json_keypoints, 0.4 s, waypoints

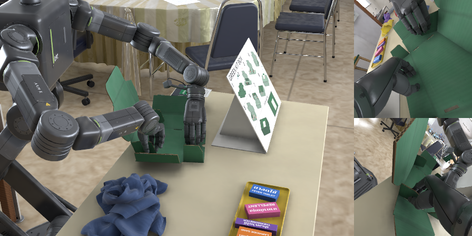R 368 -92 47, 2 10 -99, -4 99 10, 0, tips 16 42 123, 20 54 125, 4 53 125, -13 49 121, -28 50 109. L 494 43 18, 1 0 -100, -2 100 0, 27, tips 16 -26 124, 21 -68 125, 4 -68 125, -13 -68 121, -27 -70 109. Base. Camera 625 -1454 869, -10 88 -46, 99 12 0
{"right": {"points": [365.6, -104.7, 166.3, 368.3, -102.1, 46.0, 367.6, -82.2, 48.0], "thumb": [16.4, 41.7, 123.4], "index": [20.4, 53.5, 125.1], "middle": [4.4, 52.6, 124.9], "ring": [-13.1, 49.5, 121.3], "little": [-27.8, 50.4, 109.5]}, "left": {"points": [493.3, 42.9, 137.6, 493.8, 66.6, 17.7, 494.9, 19.5, 17.6], "thumb": [15.7, -25.6, 124.4], "index": [20.6, -67.6, 125.2], "middle": [4.2, -67.8, 125.0], "ring": [-12.9, -68.4, 121.3], "little": [-27.1, -69.8, 109.5]}, "base": [0.0, 0.0, 0.000]}

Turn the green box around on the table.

{"right": {"points": [315.5, -105.4, 172.8, 344.2, -100.9, 55.9, 343.1, -81.1, 58.1], "thumb": [17.8, 77.6, 102.4], "index": [19.8, 32.7, 114.5], "middle": [5.1, 43.5, 119.0], "ring": [-10.8, 43.1, 117.6], "little": [-27.9, 51.2, 109.4]}, "left": {"points": [491.9, 43.1, 129.7, 491.6, 65.3, 9.7, 492.6, 20.8, 9.7], "thumb": [19.0, -28.6, 124.4], "index": [20.4, -67.8, 125.3], "middle": [4.2, -67.6, 124.9], "ring": [-12.9, -68.5, 121.3], "little": [-27.0, -69.8, 109.5]}, "base": [-0.1, 0.1, 0.000]}
